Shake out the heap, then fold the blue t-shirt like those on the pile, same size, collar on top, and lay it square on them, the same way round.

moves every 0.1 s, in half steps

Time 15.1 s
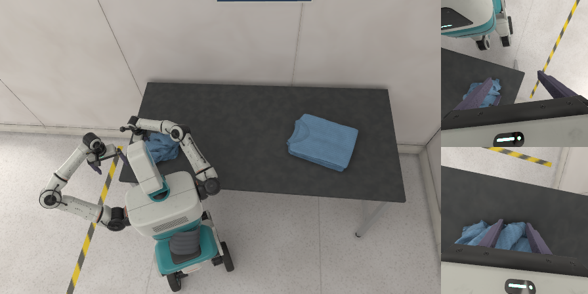C559 R342933514493599508510493599064e414852479 L325874444500600500405500468128e280828388

R500500500502500499490
R500500500502502499490
R500500500500502500490
R500500500500500500490
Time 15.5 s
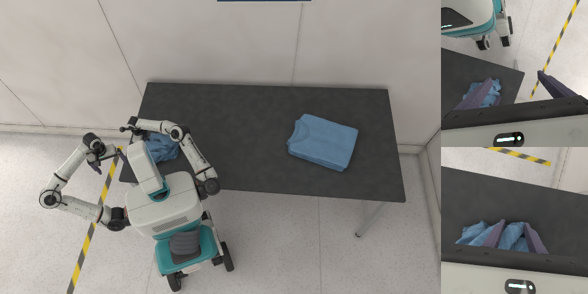C559 R342933514494599509511492599045e414852478 L325874444500600500405500468128e280828388

R502500499500500500490
R501500497500500500490
R500500500500500500490
hold
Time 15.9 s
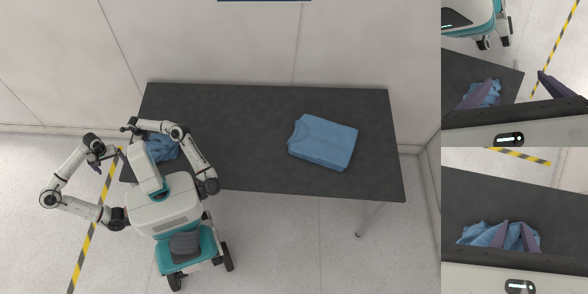C559 R342933514494599509511492599034e414852478 L325874444500600500405500468128e280828388

R500500500499500498490
R500500500499500498490
R500500500500500500490
hold
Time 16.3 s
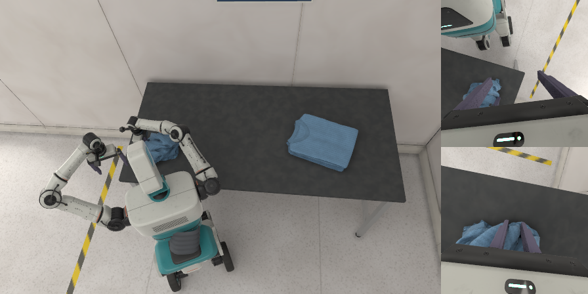C559 R342933514494599508511492599027e413852478 L325874444500600500405500468128e280828388

R500500500500500500490
R500502500500500500490
R500502500500500500492
R500500500500500500493
